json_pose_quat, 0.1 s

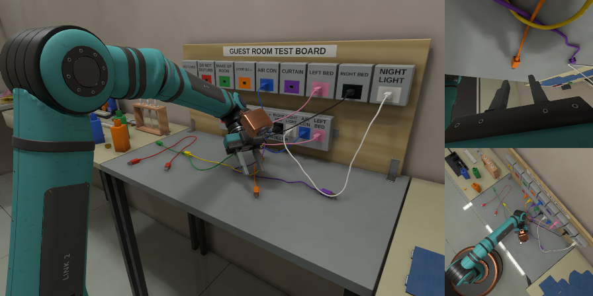R 644 169 68, -17 -73 -66, 97 -22 0, 40. Camera 208 -393 446, 47 79 -39, 85 -53 -5
{"arm": {"position": [0.644, 0.169, 0.068], "rotation": [0.256, 0.714, 0.568, -0.320], "gripper": 0.040}}

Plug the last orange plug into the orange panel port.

{"arm": {"position": [0.642, 0.155, 0.038], "rotation": [0.285, 0.695, 0.554, -0.359]}}
